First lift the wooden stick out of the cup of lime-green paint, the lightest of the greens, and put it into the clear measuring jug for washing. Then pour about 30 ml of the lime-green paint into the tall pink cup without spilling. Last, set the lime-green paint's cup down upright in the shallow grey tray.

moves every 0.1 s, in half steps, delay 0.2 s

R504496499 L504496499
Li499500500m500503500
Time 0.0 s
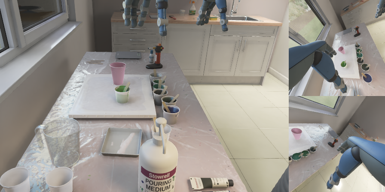C527 R590550565500600500452500588154t526483696i537667699m507668700r478668694e710438539 L507538474500600500548500412154t527517696i537333698m507332700r478331694e595397429

Li497500500m500531498r500517502
Li493500499m501570477r500566490
Li491500499m503586440r502594454
Lm503563432r504581417
Lm503527451r504538426
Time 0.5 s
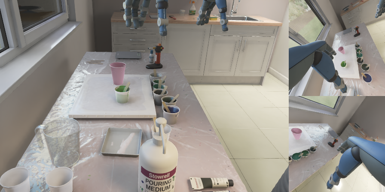C527 R590550565500600500452500588154t526483696i537667699m507668700r478668694e710438539 L507538474500600500548500412132t527517696i532334698m508385688r478377691e595397429

Lr502508459
Lm500502490r500500488
Lm500500493r500500497
hold
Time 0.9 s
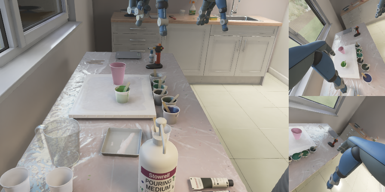C527 R590550565500600500452500588154t526483696i537667699m507668700r478668694e710438539 L507538474500600500548500412110t527518696i527333697m511430625r482436608e595397429

hold
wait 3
L502504509497506503500t500498501i499510502
L500514518493512504500t500490502i500518503
L498530535487520506500t500489502i500518502
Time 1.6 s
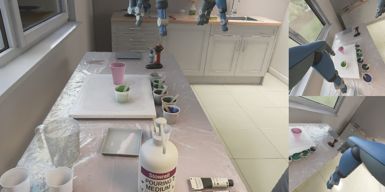C527 R590550565500600500452500588154t526483696i537667699m507668700r478668694e710438539 L507538474500600500548500412110t527518696i527333697m511430620r482436607e595397429

L496540551482528507500t500489501i500513500
L495550562476534509500t500489500i500510500e480564595
L494554568475538511500t500490500i500510500e484572602
L497556568473540512500t500490500i500511500e487578605
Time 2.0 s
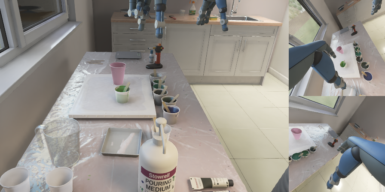C527 R590550566500600500452500588154t526483696i537667699m507668700r478668694e710438539 L506543479498600493538494408087t527505698i527355700m511430620r482436607e593402438

L497556568476542512500t500490500i500510500e490580600
R505496496 L497556565476542512500t500490500i500511500e492582596
L497556565476542512500t500490500i500511500
L497556565476542512500t500490500i500512500
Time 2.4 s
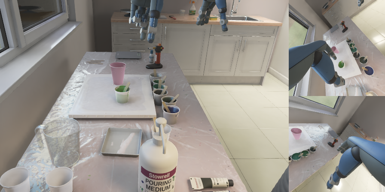C527 R590550566500600500452500588154t526483696i537667699m507668700r478668694e710438539 L503553489489597479517481403067t527492698i527368700m511430620r482436607e593413454

L496556564475542513500t500490500i500512500
L497556565475542513500t500490500i500506500
L499556564475542513500t500490500i500506500
L499556564476540512500t500490500
